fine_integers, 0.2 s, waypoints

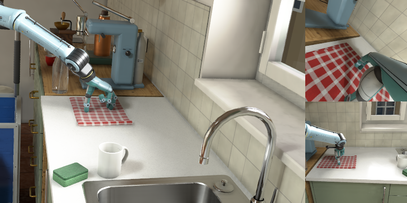R 503 618 19, 1 1 -100, -33 95 1, 96, tips 18 -1 148, 28 113 149, 8 113 149, -12 48 79, -26 46 71. Camera 2249 284 711, -89 30 -34, 28 95 11
50254,61797,1910,-5179,30913,113,9595,1766,-122,14795,2802,11253,14937,760,11253,14866,-1196,4801,7863,-2576,4628,7067

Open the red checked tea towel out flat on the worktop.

48947,60495,1758,-5160,30958,-26,9480,1795,-143,14799,2782,11324,14929,749,11221,14928,-1198,4800,7804,-2524,4640,7006
